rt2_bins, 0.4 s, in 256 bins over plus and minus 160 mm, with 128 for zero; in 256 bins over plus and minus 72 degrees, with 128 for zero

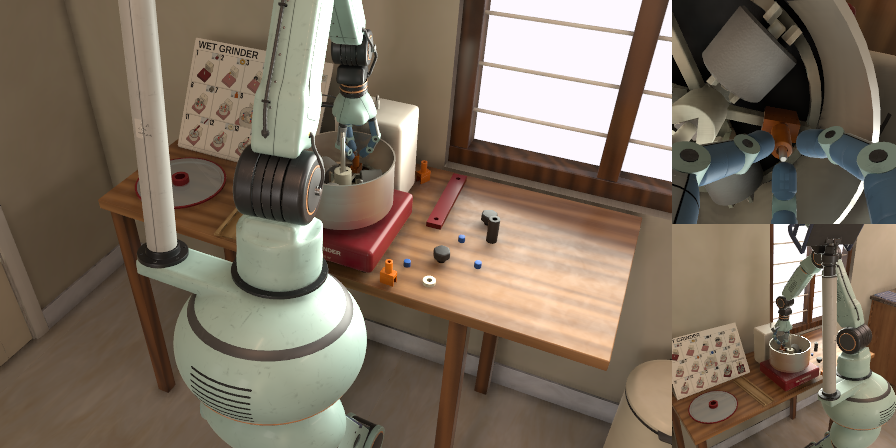R 402 63 183, 6 0 -100, 97 -25 6, 18, tips 0 -17 146, 16 10 146, -14 8 146. Base. Camera -789 -484 979, 71 36 -61, 44 -90 -2

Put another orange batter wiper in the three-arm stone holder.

0 148 119 187 129 130 115 208 128 124 128 128 128 128 125 130 128 128 128 128
